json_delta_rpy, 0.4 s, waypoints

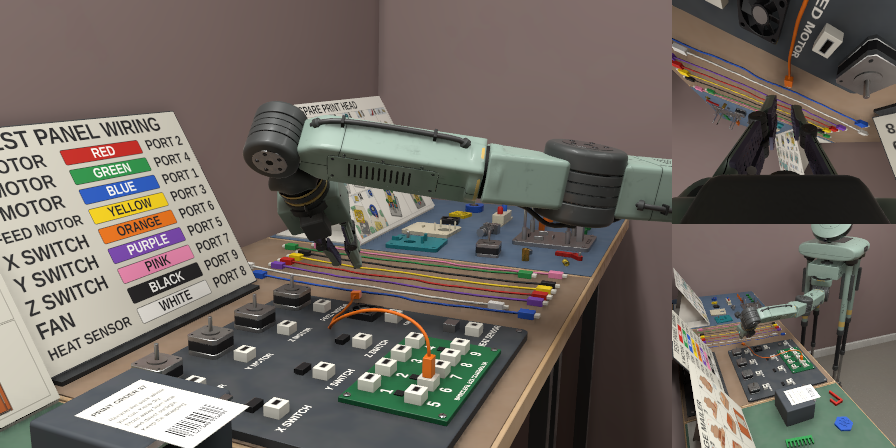R 816 -197 931, -46 -52 -72, 88 -38 -29, 18. Base. Camera 1065 800 1199, -23 -95 -22, -97 23 0

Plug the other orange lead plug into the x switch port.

{"arm": {"position": {"x": -1.0, "y": -2.4, "z": -26.7}, "rotation": {"roll": -2.9, "pitch": 2.3, "yaw": 0.5}}, "base": {"forward": 0.0, "left": -0.1, "turn_left": 0.0}}
